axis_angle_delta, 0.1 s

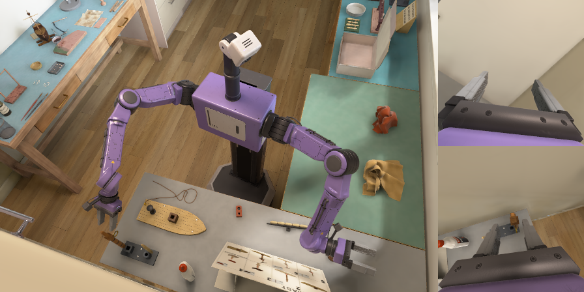R 735 -210 296, 60 3 -80, 6 -100 0, 48. L 380 725 270, -9 98 19, 81 -3 58, 94. Base. Camera 768 409 1380, -43 -31 -85, -49 87 -7

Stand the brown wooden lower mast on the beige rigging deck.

right position: -0.2 -0.2 -0.2; rotation: 0.00 0.91 -0.42 1.5
left position: -3.5 0.4 -5.0; rotation: -0.59 -0.47 0.66 22.7
